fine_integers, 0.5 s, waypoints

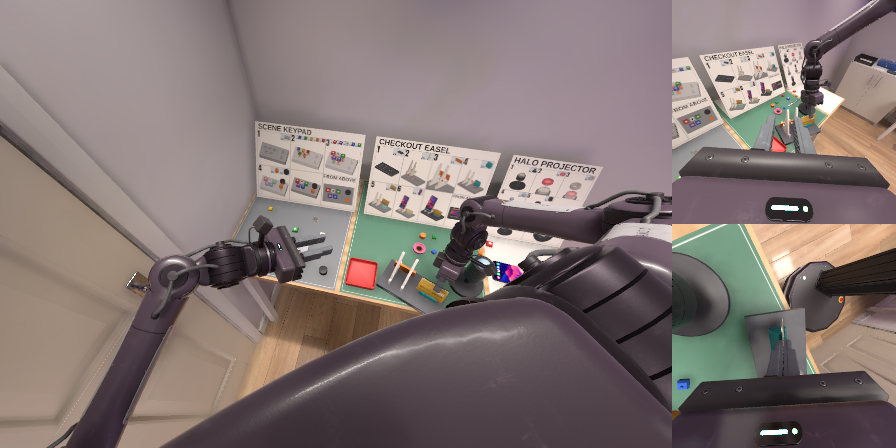R 245 -455 80, -20 28 -94, -43 83 34, 0. L 400 -152 338, -1 -94 -34, -100 -1 5, 25. Base. Head -28 54. Camera 119 -37 842, 51 -27 -81, -46 -89 0
24506,-45458,8020,7163,-28853,-4928,0,40029,-15174,33794,14829,-14246,9858,2500,0,0,0,-4829,9479

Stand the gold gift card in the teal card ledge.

24575,-45431,8012,7161,-28850,-4948,2000,40034,-15197,33790,14829,-14245,9858,2500,2,-20,4,-4825,9479
